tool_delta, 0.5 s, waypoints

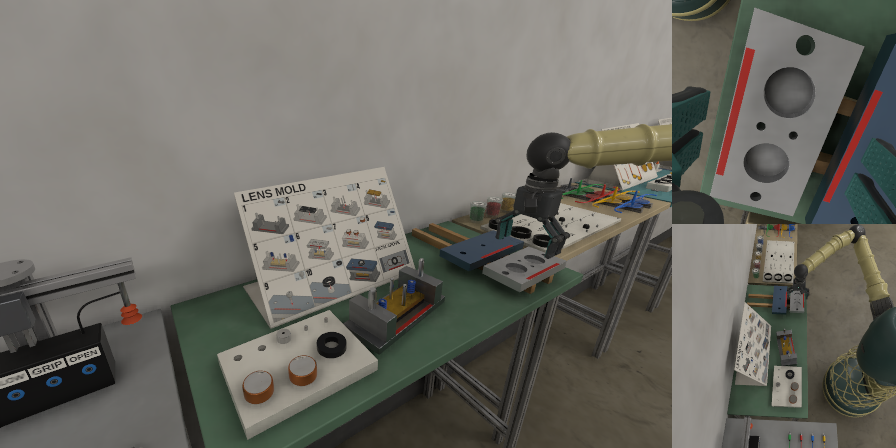R 468 376 740, -2 100 0, -53 -1 84, 112. Camera 475, -1 38 92, 100 2 0

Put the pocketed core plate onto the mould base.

R490497516500499501500
